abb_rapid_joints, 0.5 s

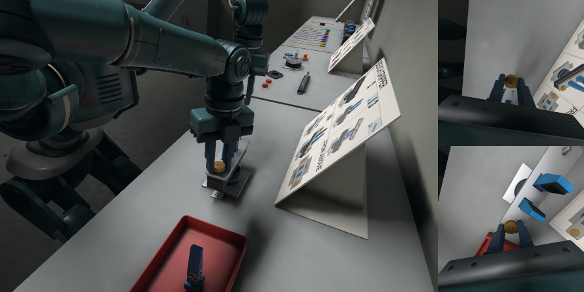R joints 133 36 -126 110 -60 73 113, 415 -160 98, 0 -1 -100, 81 58 0, 26. L joints 143 14 -131 97 -38 69 139, 425 62 155, 1 -1 -100, 100 -9 1, 26. Torso joints 261. Base. Camera 485 -604 428, -13 83 -54, 98 20 7
T_ROB_R: MoveAbsJ [132.7,35.8,-126.1,110.1,-60.5,73.1,113.3], vmax, fine, tool0;
T_ROB_R: g_MoveTo 26.4;
T_ROB_L: MoveAbsJ [143.1,13.5,-131.1,97.1,-38.2,69.0,138.8], vmax, fine, tool0;
T_ROB_L: g_MoveTo 26.2;
Set_torso [261.1];
Set_base [0.0,0.0,0.0];

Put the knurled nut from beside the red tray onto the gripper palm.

T_ROB_R: MoveAbsJ [136.1,33.7,-130.7,110.3,-57.6,69.5,153.9], vmax, fine, tool0;
T_ROB_R: g_MoveTo 41.4;
T_ROB_L: g_MoveTo 1.1;
